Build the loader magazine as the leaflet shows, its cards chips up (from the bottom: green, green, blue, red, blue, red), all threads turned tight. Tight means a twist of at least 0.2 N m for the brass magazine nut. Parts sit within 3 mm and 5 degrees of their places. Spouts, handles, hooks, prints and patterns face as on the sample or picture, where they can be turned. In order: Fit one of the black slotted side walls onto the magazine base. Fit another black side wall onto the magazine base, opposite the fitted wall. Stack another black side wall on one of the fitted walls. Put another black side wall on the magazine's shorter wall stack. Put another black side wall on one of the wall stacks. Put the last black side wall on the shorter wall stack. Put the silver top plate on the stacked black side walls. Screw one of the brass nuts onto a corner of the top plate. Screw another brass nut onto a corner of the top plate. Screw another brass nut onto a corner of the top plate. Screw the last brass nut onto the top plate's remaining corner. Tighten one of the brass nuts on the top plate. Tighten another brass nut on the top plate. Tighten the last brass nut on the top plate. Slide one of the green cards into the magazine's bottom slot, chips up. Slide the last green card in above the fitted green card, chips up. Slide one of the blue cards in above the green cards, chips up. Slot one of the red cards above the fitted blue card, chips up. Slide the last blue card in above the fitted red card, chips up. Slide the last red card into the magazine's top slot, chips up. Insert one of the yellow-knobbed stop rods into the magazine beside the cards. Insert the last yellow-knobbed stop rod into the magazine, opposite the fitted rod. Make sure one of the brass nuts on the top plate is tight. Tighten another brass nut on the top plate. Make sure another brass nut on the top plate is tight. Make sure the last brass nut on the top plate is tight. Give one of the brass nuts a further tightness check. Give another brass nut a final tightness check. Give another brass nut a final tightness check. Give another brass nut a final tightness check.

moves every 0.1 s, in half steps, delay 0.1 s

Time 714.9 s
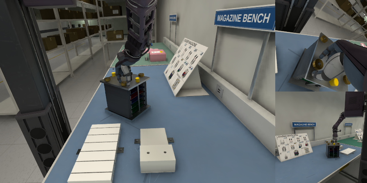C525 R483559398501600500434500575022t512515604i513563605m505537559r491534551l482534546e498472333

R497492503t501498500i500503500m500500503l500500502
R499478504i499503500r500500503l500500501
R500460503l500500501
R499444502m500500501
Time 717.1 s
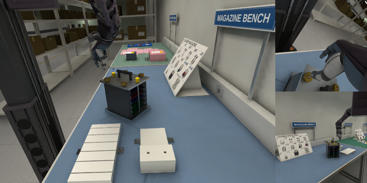C525 R452546419501600500434500575025t513513604i512565605m505537562r492534555l482533550e466465350

B452553500
B454552500
B455550500
B459546500
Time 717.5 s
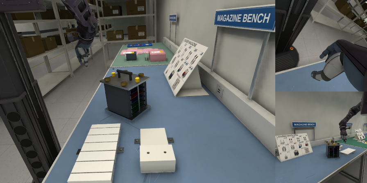C525 R428546435501600500434500575025t513513604i512565605m505537562r492534555l482533550e442465366

B464540500
B469535500
B476527500
B483519500
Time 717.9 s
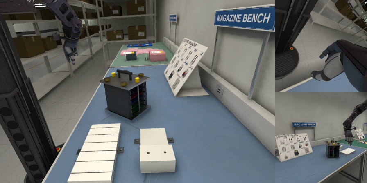C525 R411546446501600500434500575025t513513604i512565605m505537562r492534555l482533550e425465376

B490511501
hold
hold
hold
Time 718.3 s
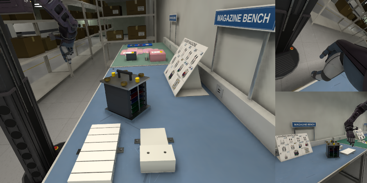C525 R408546448501600500433500575025t513513604i512565605m505537562r492534555l482533550e422465379

hold
hold
R495498506
hold
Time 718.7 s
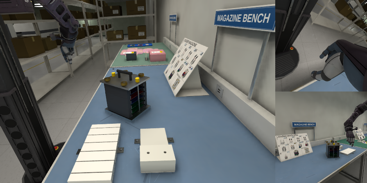C525 R409546448500600500433500575025t513513604i512565605m505537562r492534555l482533550e423465379

hold
hold
R513508500488502490500
R528516498475502477500
